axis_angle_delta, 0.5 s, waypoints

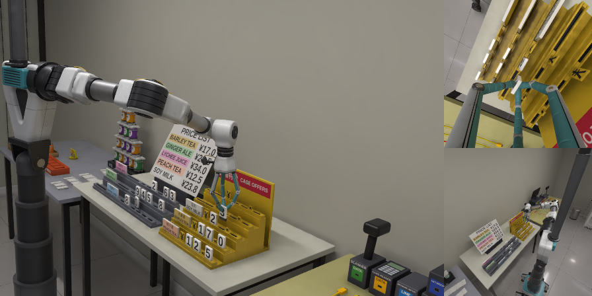R 382 -639 166, 5 -1 -100, 96 -26 5, 3, tips 0 -12 199, 4 4 199, -5 4 198. Base. Camera -898 -1525 774, 79 56 -24, 59 -80 6

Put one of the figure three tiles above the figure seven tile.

position: -0.1 -0.1 -1.8; rotation: -0.96 -0.26 -0.09 0.4; gripper: 0.0; thumb: 0.0 1.1 -0.4; index: -1.0 -1.0 -0.5; middle: 0.9 -0.8 -0.4
base: 0.0 0.0 0.0
